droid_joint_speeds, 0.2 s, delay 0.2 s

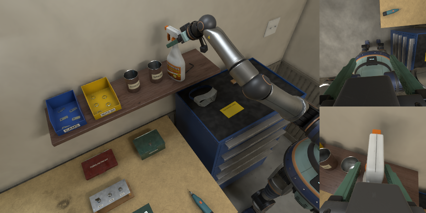R joints 129 13 71 61 68 64 168, 332 -747 1434, 19 -75 -64, -97 -24 0, 56. L joints 159 -3 -108 54 -20 115 -118, 284 -20 1457, 0 0 -100, 0 -100 0, 80. Torso joints 448. Camera 755 -1 1973, -25 -61 -75, -88 47 -8

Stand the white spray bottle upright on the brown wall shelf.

[0.04, -0.52, -0.16, 0.53, -0.09, 0.19, -0.15, 0.31, -0.01, -0.01, 0.00, -0.02, 0.00, 0.01, 0.00, 0.00, 0.000]
